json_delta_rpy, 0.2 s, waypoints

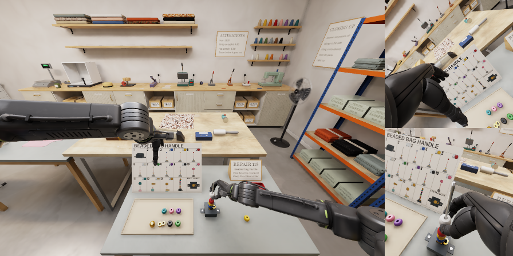R 509 -109 152, 0 50 -86, 100 0 0, 20, tips 13 23 104, 20 56 105, 6 56 105, -8 34 52, -17 33 47. L 502 112 424, 0 0 -100, -100 0 0, 81, tips 13 10 103, 18 -89 104, 3 -90 105, -11 -90 102, -24 -88 86. Base. Camera 145 -2 736, 86 -2 -51, -2 -100 0

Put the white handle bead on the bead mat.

{"right": {"position": {"x": 0.1, "y": 0.7, "z": 71.3}, "rotation": {"roll": 0.0, "pitch": 0.2, "yaw": 0.1}, "grip": 0.07, "thumb": {"thumb_x": 1.0, "thumb_y": 13.0, "thumb_z": -4.0}, "index": {"index_x": -1.2, "index_y": -7.9, "index_z": -2.0}, "middle": {"middle_x": -0.1, "middle_y": -6.0, "middle_z": -1.9}, "ring": {"ring_x": -1.0, "ring_y": 0.0, "ring_z": -2.0}, "little": {"little_x": 0.0, "little_y": 0.0, "little_z": -2.0}}, "left": {"position": {"x": 0.0, "y": 0.1, "z": 0.0}, "rotation": {"roll": 0.0, "pitch": 0.0, "yaw": 0.1}}, "base": {"forward": 0.2, "left": 0.0, "turn_left": 0.0}}
